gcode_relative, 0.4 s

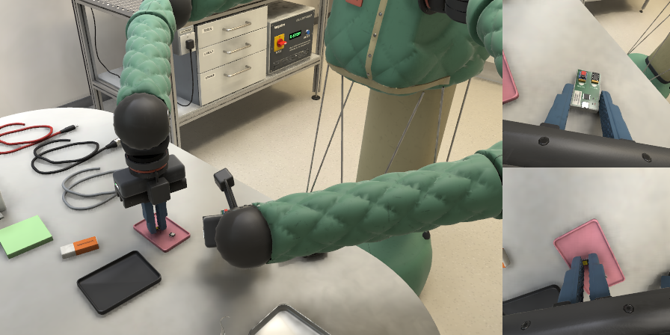R 908 185 22, 0 0 -100, -99 11 0, 9. L 795 262 16, -40 -71 -57, -87 49 0, 34. Camera 1181 795 577, -52 -65 -56, -78 62 1

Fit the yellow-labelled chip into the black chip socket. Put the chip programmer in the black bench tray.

T1 G91 G1 X-2.9 Y1.9 Z50.2 A0.3 B0.1 C-11.1 S0.0
T2 G91 G1 X4.9 Y4.3 Z44.7 A-0.3 B-0.3 C9.7 S0.0
